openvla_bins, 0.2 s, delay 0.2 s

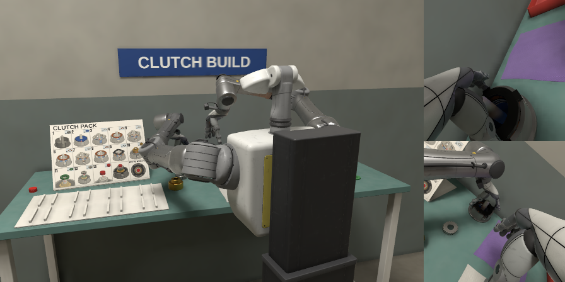R 5 -12 1463, 1 97 25, -37 -23 90, 104, tips 9 -10 133, 25 112 135, 7 113 135, -11 113 131. L -161 78 1732, 4 96 27, -52 25 -82, 104, tips 9 11 132, 28 -141 119, 9 -125 135, -16 -145 116. Base. Camera 564, 0 -97 -25

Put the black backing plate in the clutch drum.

128 128 128 128 128 128 255 128 128 128 128 128 128 128 128 128 128 128 128 128 131 129 128 128 128 255 128 128 128 128 128 128 128 128 128 128 128 128 128 128 128
